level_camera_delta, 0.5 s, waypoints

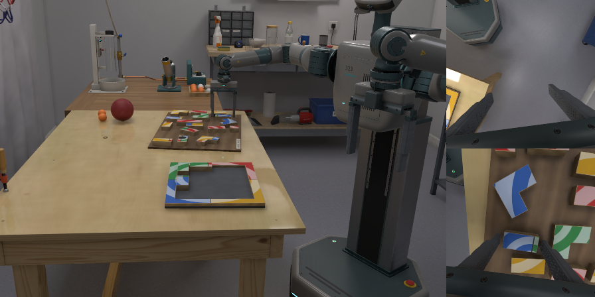R 15 586 2206, 0 100 0, -100 0 4, 94. L 363 361 1006, 0 100 0, 58 0 -81, 128. Base. Camera 620, 1 33 94, 100 -2 0

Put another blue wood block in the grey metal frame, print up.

R500497499500500500473 L500500500500500500500 B500501501
